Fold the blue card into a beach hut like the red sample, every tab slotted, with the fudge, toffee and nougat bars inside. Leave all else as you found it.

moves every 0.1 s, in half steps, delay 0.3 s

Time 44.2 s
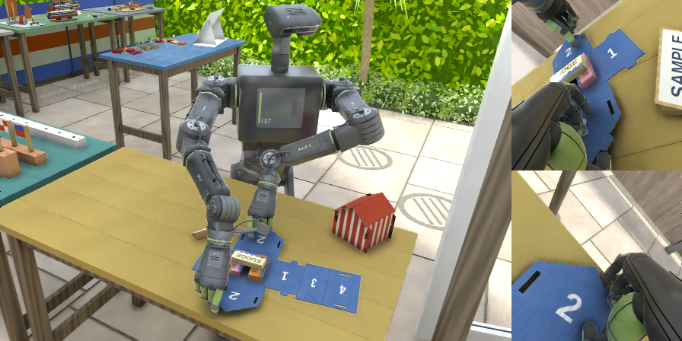C527 R486692450501600508482508402034t515513609i515580610m506544575r490540566l479539559e460625540 L509691519498600492525508596034t515487609i515419610m506457575r491460566l479461560e586613549

R507456519 L496458484
R508458525 L495458480t500499500e498472502
R509456531 L494456475e496472503
R509458533i500498500 L491458469e494474503
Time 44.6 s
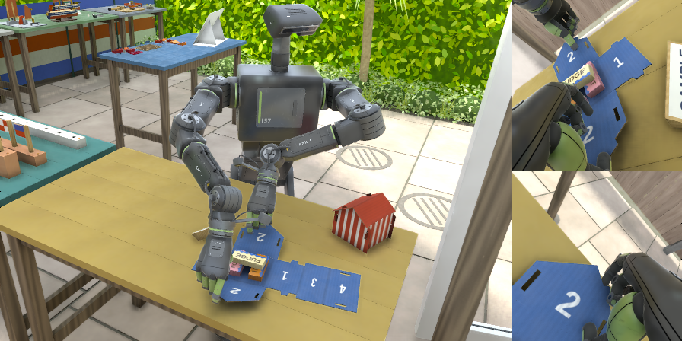C527 R487685453501600507482507402034t515513609i515581610m506544575r490540566l479539559e456619540 L508685516498600492525508596034t515487609i515419610m506457575r491460566l479461560e586609549

R511462535 L491464465e490484501
R513468536i500497500 L491468465
R511472535 L493474469
R509478533 L494478473
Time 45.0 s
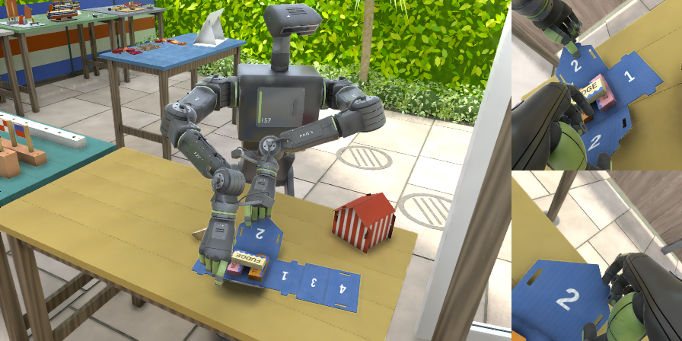C527 R488677458501600507482507402035t515513609i515581610m506544575r490540566l479539559e450613542 L507676511498600492525508596034t515487610i515419610m506457575r491460566l479461560e585603550

R510484525i500499500 L495486479
R506490515 L498492486t499499499
R503494508
R503496504
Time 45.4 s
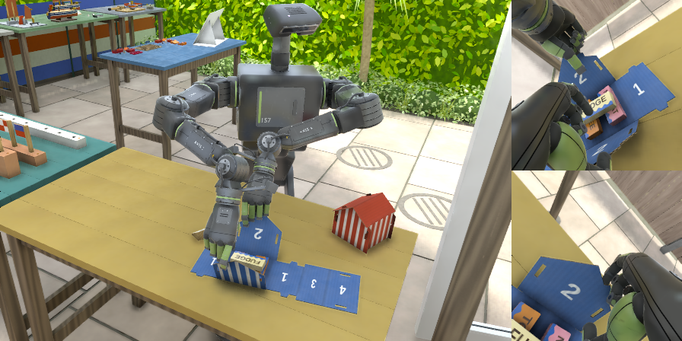C527 R490672464501600507482507402034t515513609i515579611m506544575r490540566l479539559e445608543 L505671505498600492525508596034t516487609i515419610m506457575r491460566l479461560e583602550

Ri500500499 Lt499499500
Ri500501500
R502496500 L502498502
R498494486500498500500 L501496504498498500500t499500501
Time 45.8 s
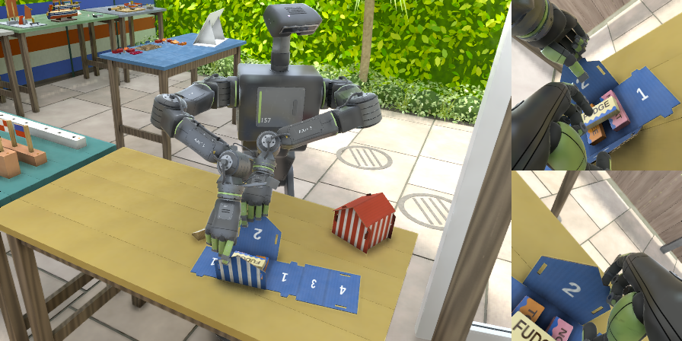C527 R491671467502600508482508402033t515513609i515579611m506544575r490540566l479539559e444608544 L504669502498600492525508596034t515486609i515419610m506457575r491460566l479461560e582602550

R496492470500496500500 L501492508498496500500
R493490465 L505488521
R491488467 L509486533
R494488475 L511488531
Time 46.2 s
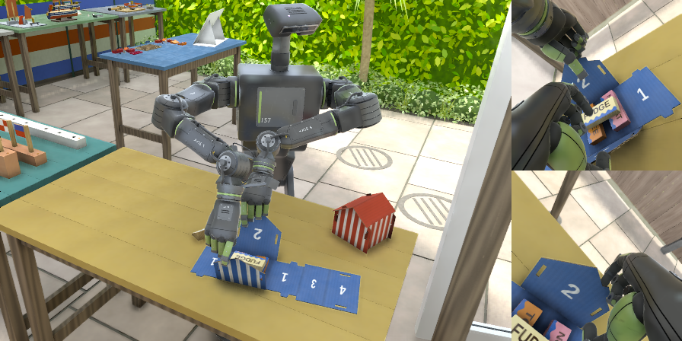C527 R491670465502600508482508402034t515513609i515581611m506544575r490540566l479539559e444608544 L504669502498600491524509597033t515486609i515419610m506457575r491460566l479461560e582602550

R494490487498498500500 L511492521502498500500t501500500
R483496511498490500500 L529496504502490500500
R468498533496480499500 L549498489504482499500e527492504
R459498550494472499500e412494535 L572498477504474501500e537492507
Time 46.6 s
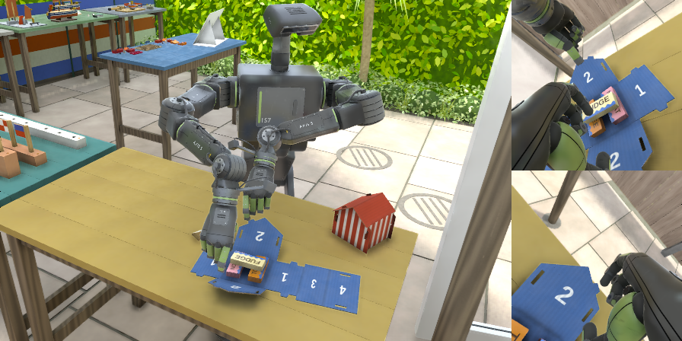C527 R489668458501600508484508402034t515513609i515581611m506544575r490540566l479539559e449609542 L505667508498600491523509597033t514486610i515419610m506457575r491460566l479461560e584600550

R454500561494466499500e408496546 L585498472504470501500e543498506
R459504563493464497500e414504549 L594502468506466501500e548502507
R466508556493464497500 L594506468506466501500e546506508
R473518550494464499500 L596512466506466501500e544510508
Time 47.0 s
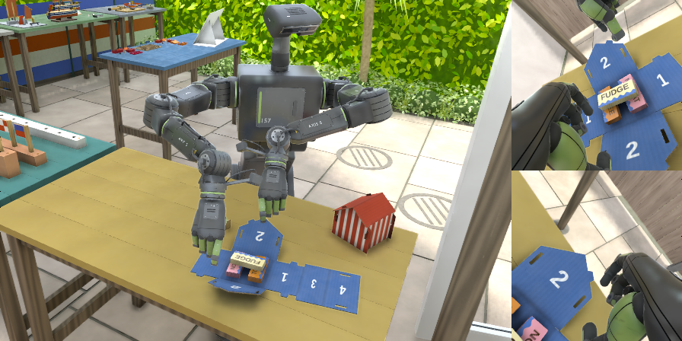C527 R483668463501600506497506400034t515513609i515581611m506544575r490540566l479539559e438608546 L514667505498600493511507599033t515486610i515419610m506457575r491460566l479461560e590598551

R481522547494466499500 L594518464506468501500e537514507
R486528544493466497500 L592526462504470501500e531518506
R490530542493466497500 L590528463504470501500
R492532540494466499500 L588530465504470499500
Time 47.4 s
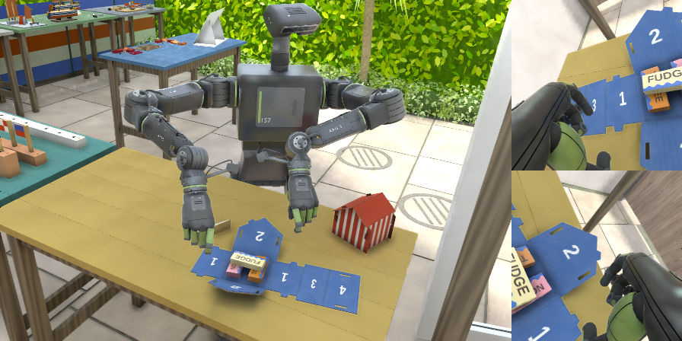C527 R475672476502600500526500404034t515513609i515581611m506544575r490540566l479539559e421610557 L537669497498600498483502599033t515486610i515419610m506457575r491460566l479461560e600599553

R493536537496464499500 L588530465504470499500
R495544533496464499500 L590530465504470501500
R496552525494466499500 L590534465506468501500e510520503
R498552516494474499500 L580542468506468501500
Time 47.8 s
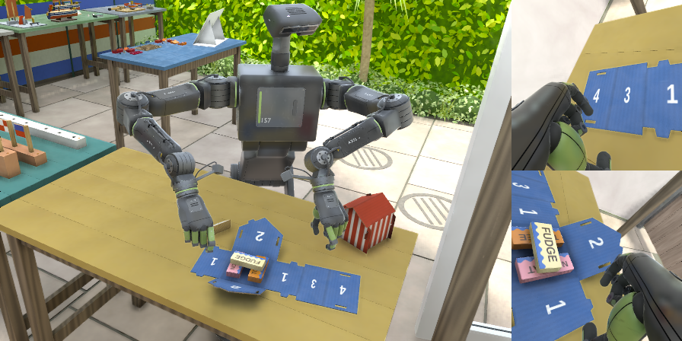C527 R472679485503600496550495413034t515513609i515581611m506544575r490540566l479539559e413614564 L556676489498600501462498592033t515486610i515419610m506457575r491460566l479461560e607603554

R499544506496482499500 L565550474504470501500
R500524502498490498500 L544548483502474500500
R502506502500496500500 L527538492502482500500
L510518499500490500500
